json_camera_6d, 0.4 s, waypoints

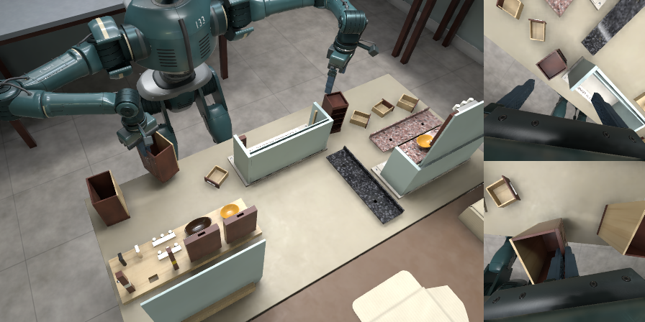R -303 -31 1104, 0 59 81, -67 60 -44, 4. L 310 -271 1164, -1 60 80, -52 68 -51, 110. Base. Camera 1039, 0 -59 -81
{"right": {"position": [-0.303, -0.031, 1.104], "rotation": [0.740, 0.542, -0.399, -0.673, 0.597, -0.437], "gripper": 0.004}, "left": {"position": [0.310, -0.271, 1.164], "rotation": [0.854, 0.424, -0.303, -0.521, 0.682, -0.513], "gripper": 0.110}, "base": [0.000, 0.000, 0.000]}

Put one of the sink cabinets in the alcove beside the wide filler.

{"right": {"position": [-0.254, -0.071, 1.131], "rotation": [0.347, 0.758, -0.552, -0.938, 0.280, -0.204], "gripper": 0.001}, "left": {"position": [0.310, -0.270, 1.164], "rotation": [0.853, 0.428, -0.298, -0.521, 0.680, -0.516], "gripper": 0.110}, "base": [0.000, 0.000, 0.000]}
